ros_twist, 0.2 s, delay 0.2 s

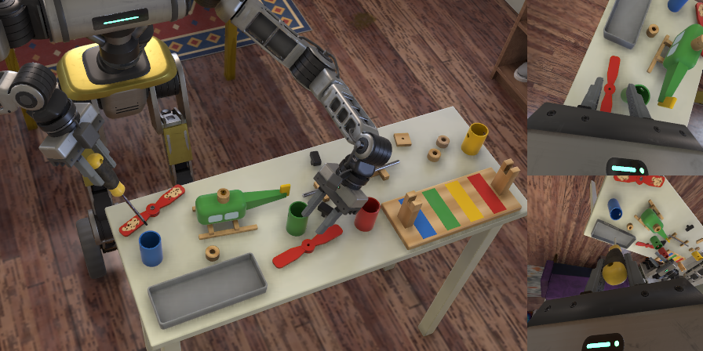R 457 -124 329, 27 37 -89, -72 69 6, 33. L 557 290 108, 12 -56 -82, -98 -21 0, 42. Base. Camera 1232 -174 1308, -55 27 -79, 36 93 7

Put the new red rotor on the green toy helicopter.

right_twist: {linear: {x: 0.000, y: 0.000, z: 0.000}, angular: {x: 0.00, y: 0.00, z: 0.00}}
right_gripper: {position: 0.023}
left_twist: {linear: {x: 0.000, y: 0.000, z: 0.000}, angular: {x: 0.00, y: 0.00, z: 0.00}}
left_gripper: {position: 0.042}
cmd_vel: {linear: {x: 0.000, y: 0.000}, angular: {z: 0.00}}
